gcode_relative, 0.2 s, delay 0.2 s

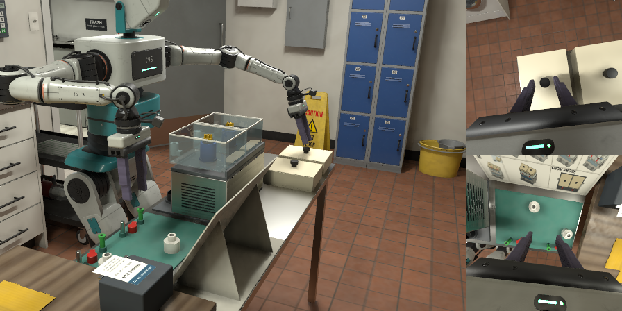R 377 -457 189, 6 0 -100, -2 -100 0, 62. L 635 481 118, 34 -1 -94, -2 -100 0, 50. Base. Camera 1041 -1440 687, -34 88 -32, 93 37 3

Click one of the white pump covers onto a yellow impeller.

T1 G91 G1 X-6.1 Y-37.9 Z-34.2 A-0.2 B1.6 C0.1 S61.9
